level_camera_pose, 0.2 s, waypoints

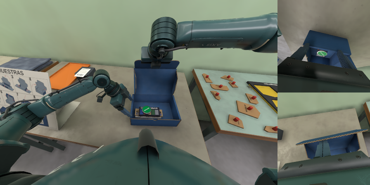R 68 225 404, 3 75 67, 100 -1 -3, 0. L -46 409 293, 48 87 -1, 3 0 100, 94. Base. Head 4 46. Camera 497, 0 72 70, 100 0 0
R517556351503575567600499497000 L488602323548587499503500600094 B500500500 E500500

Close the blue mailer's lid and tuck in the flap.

R518565371503576565600499497005 L489605323547588499503500600094
